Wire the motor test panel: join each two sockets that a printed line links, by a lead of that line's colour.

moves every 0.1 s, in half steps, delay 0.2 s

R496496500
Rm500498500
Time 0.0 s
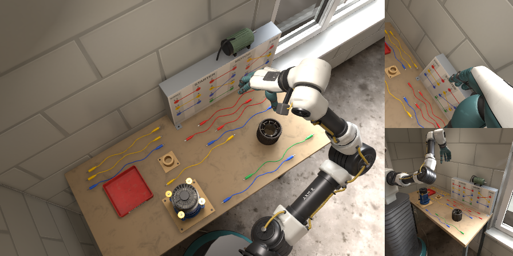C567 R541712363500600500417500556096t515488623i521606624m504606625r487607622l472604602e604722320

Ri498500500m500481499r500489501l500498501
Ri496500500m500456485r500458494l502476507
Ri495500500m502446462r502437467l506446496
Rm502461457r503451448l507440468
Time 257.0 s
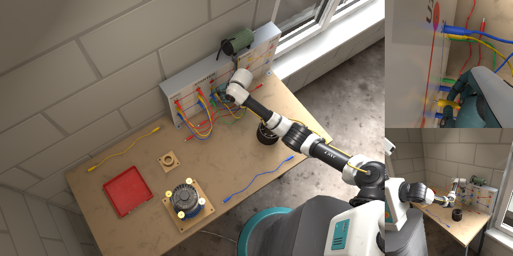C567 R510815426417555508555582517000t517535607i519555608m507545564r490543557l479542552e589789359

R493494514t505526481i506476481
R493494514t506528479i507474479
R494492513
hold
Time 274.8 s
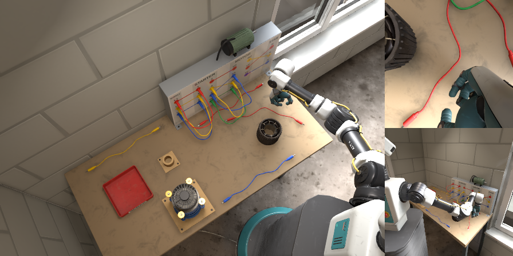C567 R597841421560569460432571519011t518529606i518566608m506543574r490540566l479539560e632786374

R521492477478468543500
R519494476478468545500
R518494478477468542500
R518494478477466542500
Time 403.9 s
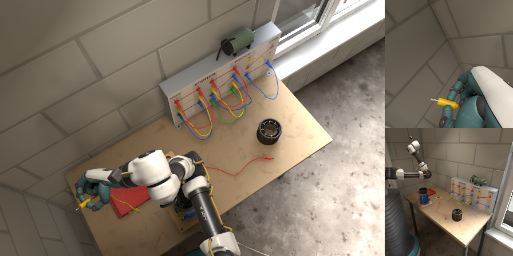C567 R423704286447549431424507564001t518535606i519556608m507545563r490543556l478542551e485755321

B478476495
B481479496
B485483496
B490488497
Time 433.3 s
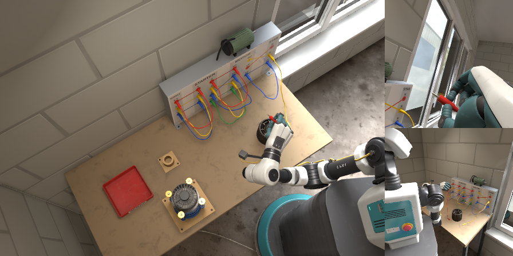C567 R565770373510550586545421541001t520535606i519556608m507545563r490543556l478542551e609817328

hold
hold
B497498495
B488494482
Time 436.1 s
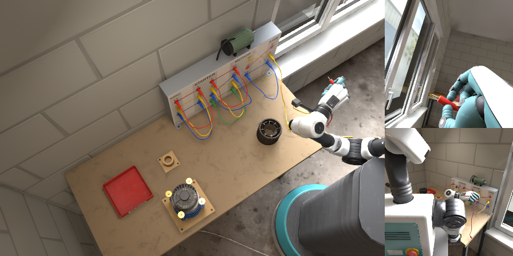C567 R626770409536551578556421526001t518535606i519556608m507545563r490543556l478542551e654817353

R497494496
R490490493
R478484487
R467480486
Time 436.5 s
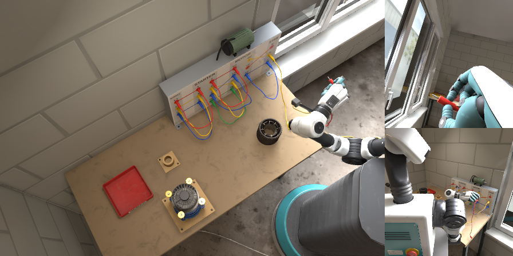C567 R625770409536551578556421526001t518535606i519556608m507545563r490543556l478542551e654817353

R459478488498498504500
R456482498498494508500
R457492514496488516500
R457504532493482523500t499506497i501494496
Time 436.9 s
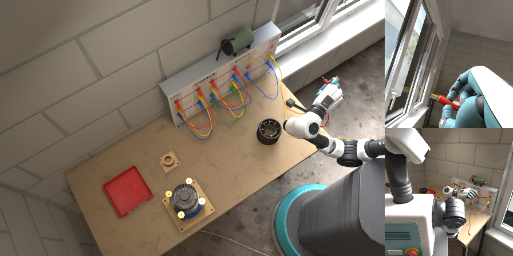C567 R618767407535552578557422527001t518535606i519556608m507545563r490543556l478542551e647814351

R460520549490476533500t500507497i502493496
R463532560487472538500t500508496i502492495
R465542565485472544500t501509495i502491494
R469548567484472546500t501510495i501490494
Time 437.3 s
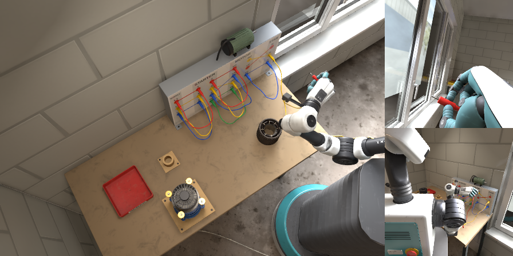C567 R608770415513561578566435539000t517535606i520556608m507545563r490543556l478542551e642811352

R469552567482472549500t502511494i501489493
R469554563480472548500
R463552555478476547500
R456548547475480546500
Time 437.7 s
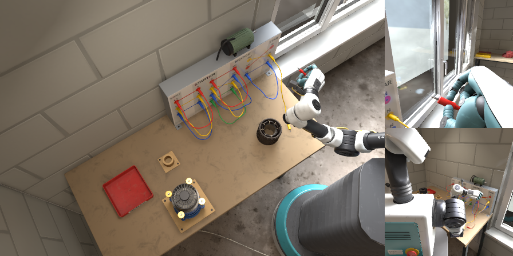C567 R600781429478568570572464559000t517535606i519555608m507545563r490543556l478542551e646811361

R447542534468484542500
R442538522462488539500
R437538513459492537500
R439538510458494535500
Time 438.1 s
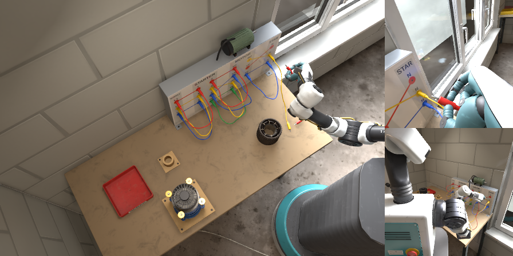C567 R589791438448569551570499572000t517535606i519555608m507545563r490543556l478542551e652811371

R443536507454496533500
R447540503453498530500
R453540501450502529500
R455542500449502526500
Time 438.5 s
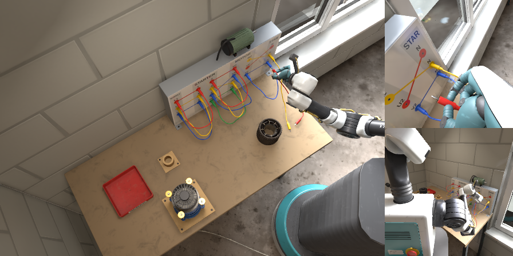C567 R575799439430566528563538568000t517535606i519555608m507545563r490543556l478542551e651807379

R456540503450502524500
R460540504455502522500
R463534515463502520500
R466526523474500516500
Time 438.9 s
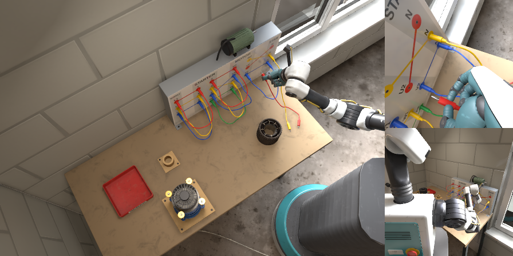C567 R565809439419558507554569548000t517535606i519555608m507545563r490543556l478542551e651802386

R470518532484500510500
R477512533492500507500
R484504528
R492502516
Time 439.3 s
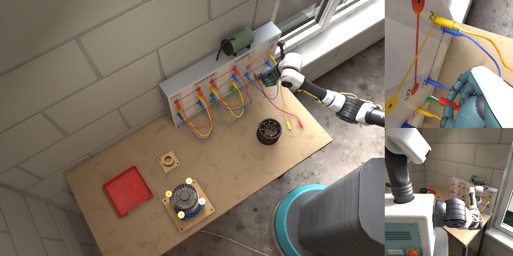C567 R558814445414551499547581534000t517535606i519555608m507545563r490543556l478542551e650797391

R498498508t501508497i502492496
R500496500t501505498i501495497
hold
hold
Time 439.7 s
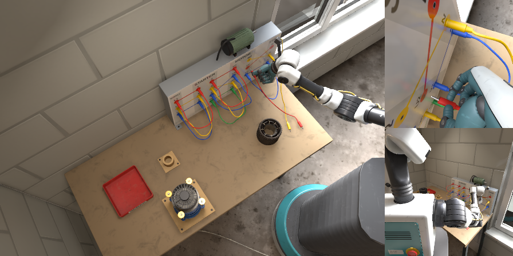C567 R556815448413550498546582534000t517535606i520556608m507545563r490543556l478542551e647795392

hold
R500496496496504498500
R496496494493508496500
R493496496491510496500
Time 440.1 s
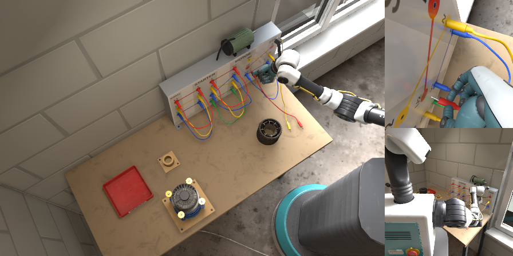C567 R556815448413550498547582534000t517535606i519556608m507545563r490543556l478542551e647795392

R491496500493508496500
R492496507497504496500
R493494510
R496494509
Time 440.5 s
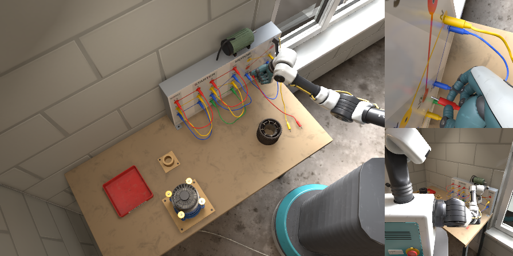C567 R554815448415552501551582527000t517535606i519556608m507545563r490543556l478542551e643792391

R496494507
R500494504
R503492504
R505492503
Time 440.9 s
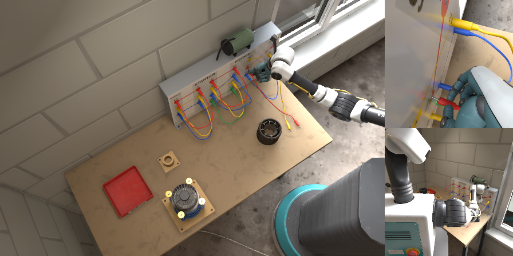C567 R553815451415553501551582527000t517535606i519556608m507545563r490543556l478542551e640790392

R507492504
Rt501506498i501493496
Rt502507497i502492495
R501494498t502509496i502491495
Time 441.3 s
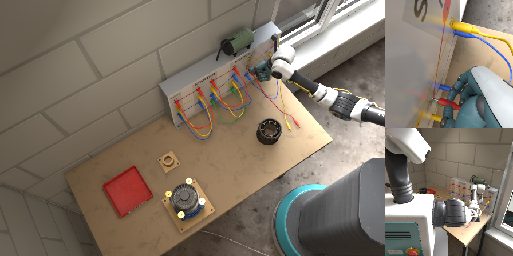C567 R553814451415553501551582527000t517535606i519556608m507545563r490543556l478542551e640789392

Rt502510495i502490494
Rt502511494i501489493
hold
Ri500488492
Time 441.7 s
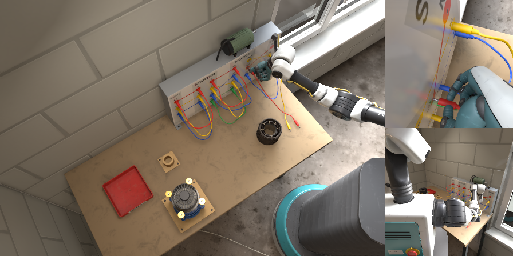C567 R553814451415553501551582527000t517535606i519556608m507545563r490543556l478542551e640789392

hold
hold
R502494496
R502496496500500500500t504512494i500486490
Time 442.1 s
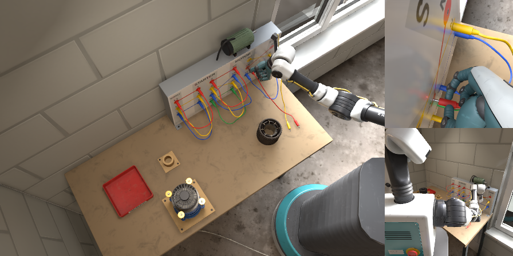C567 R554814452415553501551582526000t516536605i522557609m507545563r490543556l478542551e641789392

R499494497495510497500t505520488i502479483m500500501r500500501l500500501
R494490499489520495500t506525483i504475479
R492492503492516494500m499500500
R493494510497508496500t506526481i506475478m500500499r500500499l500500499
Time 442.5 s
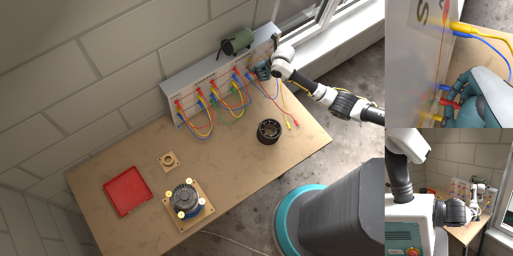C567 R553814452416554503553582522000t516536605i519556608m507545563r490543556l478542551e639788392

R493494514
R494492517t506526482
R491490518
R490490520
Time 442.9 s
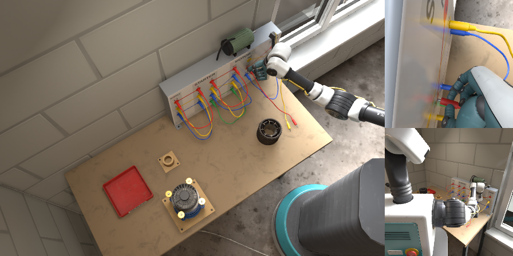C567 R552814453418556506556581517000t515537605i519557608m507545563r490543556l478542551e635784391

R489492517
Ri507473477
R498492504
R502496496
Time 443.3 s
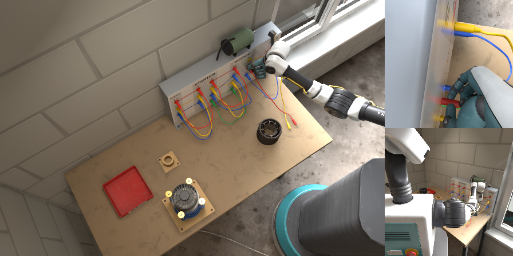C567 R551814454418556506556581516000t514538605i518558609m507545563r490543556l478542551e633782392

R503496495
hold
hold
Rt506521485i506476482
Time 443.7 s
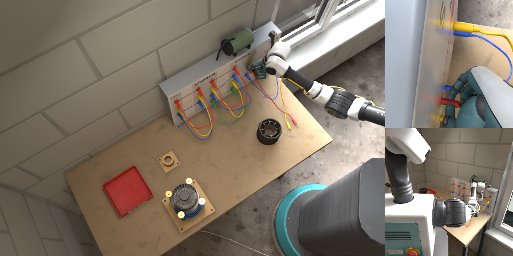C567 R551814454417556507556581517000t515538605i518558608m507545563r490543556l478542551e634783392

R502496496t502510495i502488494
R503496495t500499500i500501500
Rt500497500i500503500
R503496495t500495500i500505500
Rt501491502i499507499m500499504r500499504l501499503
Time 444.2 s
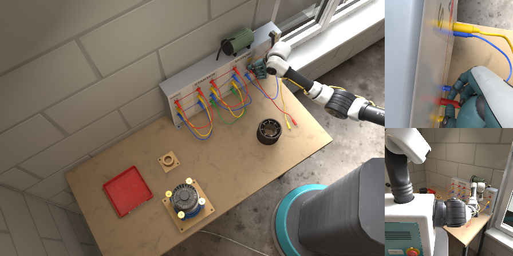C567 R551814454417556507556581517000t515537605i518559609m507545563r490543556l478542551e634784392

R503496495t502493502i499507499m500498507l500499503
Rt502496500i499503499m500499508r500498507l501498506
Rm500500506l500499504
Ri500499500m499501504r500500503l500500502
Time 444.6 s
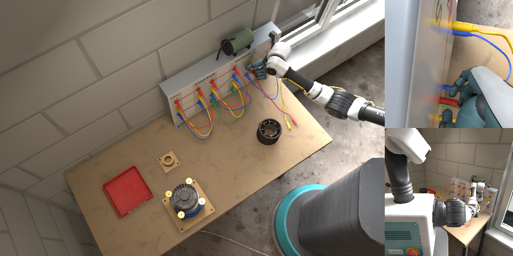C567 R551814454417556506556581517011t516529607i517567608m507543568r490542560l478540554e634784392

Ri500499500r500500502l500500502
R504496497m500500502r500500502l501499503
hold
R504494497r500499501
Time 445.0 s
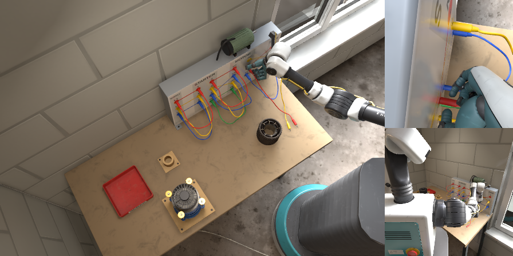C567 R551814454417556506556581517012t517528606i517566608m506544573r490541564l478539558e635784392

hold
hold
hold
R507494495
R514490489
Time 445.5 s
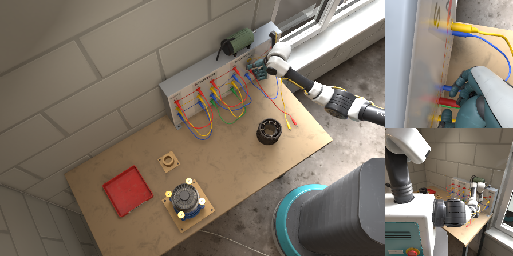C567 R552814454417556506556581517011t517528606i517566608m506543574r490540566l479539560e635784392

R528484485
R538478479
R547474470500498500500
R549470460502494501500
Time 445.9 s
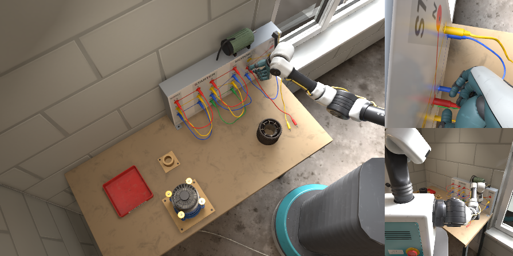C567 R555812452417556507556581517011t517528606i517566608m506543574r490540566l479539560e638787392

R548466448504488502500
R546464440505482503500
R539470439507472504500
R533478443508462502500
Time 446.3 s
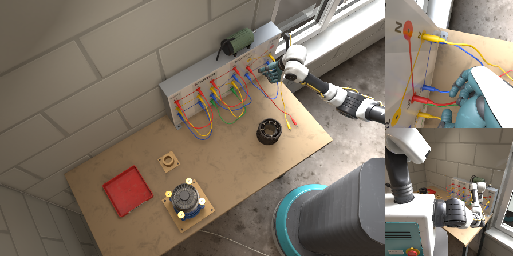C567 R565806444417555504554581522012t517528606i517566608m506543574r490540566l479539560e650793395

R525492454508452502500
R519500467506446501500
R516506472506444501500
R517506475506442501500
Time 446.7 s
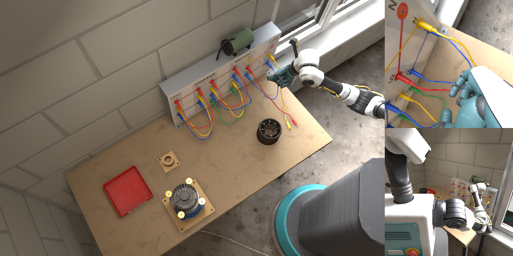C567 R571803433418554484545580540012t517528606i517566608m506543574r490540566l479539560e663796400

R517506475506442501500
R515506474506444501500
R515506474507444504500
R515508474507444504500
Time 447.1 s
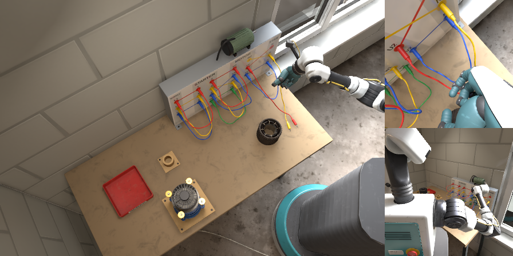C567 R575805427430555455524578558012t517528606i517566608m506543574r490540566l479539560e672792406

R515508479511444505500
R515510479512446508500
R515510479514448512500
R515512479515448514500
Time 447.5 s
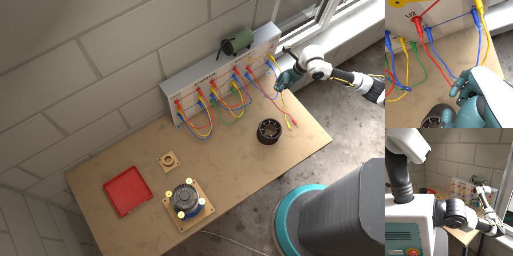C567 R579808422450557434497574567012t517528606i517566608m506543574r490540566l479539560e676789409

R514512480517448515500
R514512480517446515500
R513512479515448514500
R513512478515448514500
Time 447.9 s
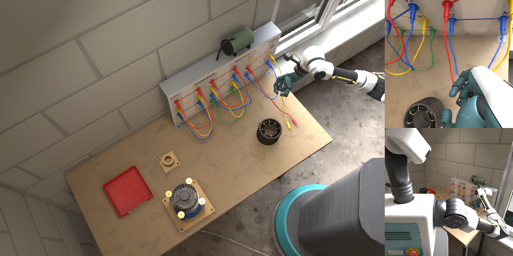C567 R582811417471561426465565567012t517528606i517566608m506543574r490540566l479539560e681787410

R515514479514448516500
R516514481516448517500
R517518484515450519500
R522526484514450521500
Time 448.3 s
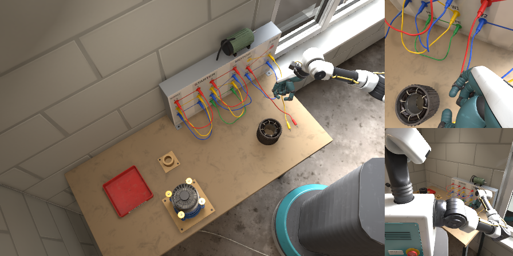C567 R586814414492566426435553555012t517528606i517566608m506543574r490540566l479539560e683787411

R528536489514452525500
R535542493512452529500
R538546497512454530500
R538548497512454530500
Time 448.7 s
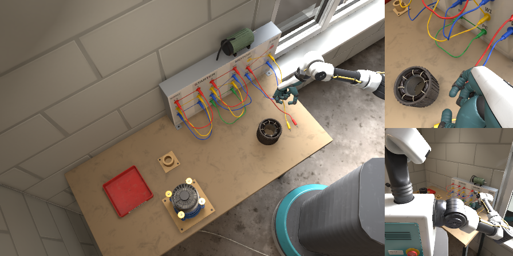C567 R592821412505574432413536532012t517528606i517566608m506543574r490540566l479539560e687786411

R538550497510456530500
R538550497510456530500
R532552494509462527500
R527554491507470521500
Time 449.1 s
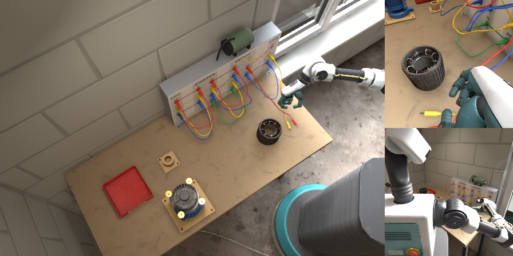C567 R600832412510580440401515504012t517528606i517566608m506543574r490540566l479539560e693783412

R519550489504482515500
R513546488503488508500
R505532489
R502520492501498503500
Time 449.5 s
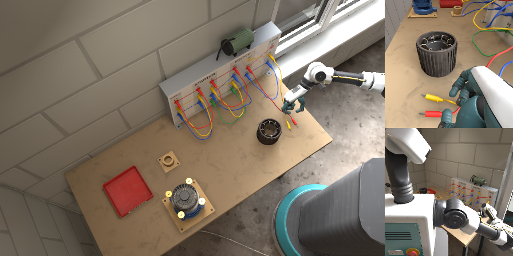C567 R605843411509583445401501486012t517528606i517566608m506543574r490540566l479539560e695786410

R501508494
R502502496
hold
hold
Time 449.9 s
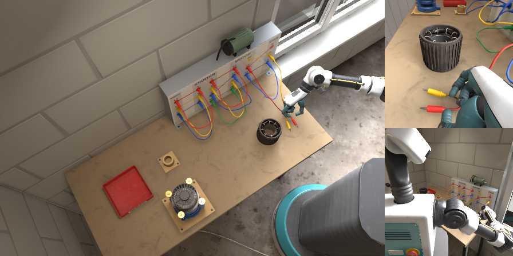C567 R605848409508584446401499484012t517528606i517566608m506543574r490540566l479539560e695790407

hold
hold
R498496499
hold
R498498499
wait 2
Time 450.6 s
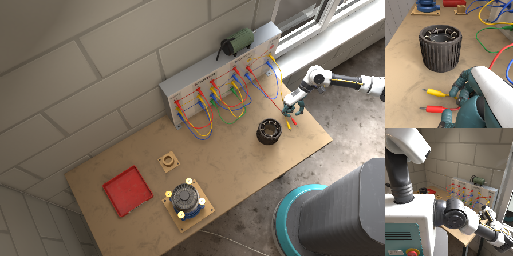C567 R605848410508584446401500484012t517528606i517566608m506543574r490540566l479539560e695790407

R499496497
R501498494
R503502490503500499500
R506508483
R507516477504500500500
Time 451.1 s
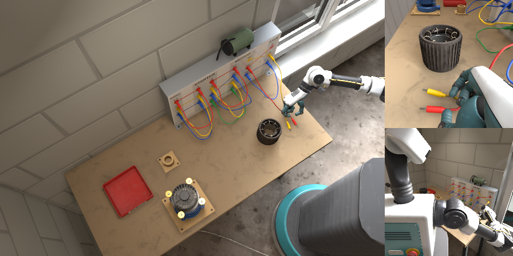C567 R605848409508584446401500484012t517528606i517566608m506543574r490540566l479539560e694790407

R507522477
R508524479503502499500
R505522485
R503516490502500501500
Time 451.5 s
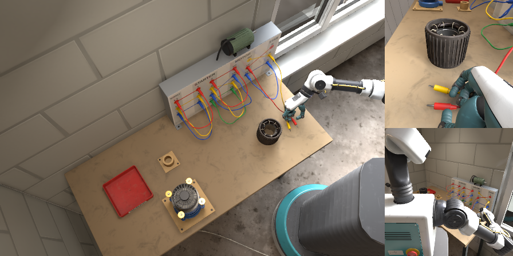C567 R607852406509585448401500484012t517528606i517566608m506543574r490540566l479539560e697792406

R503510495
Rr500501501
hold
Ri500501502
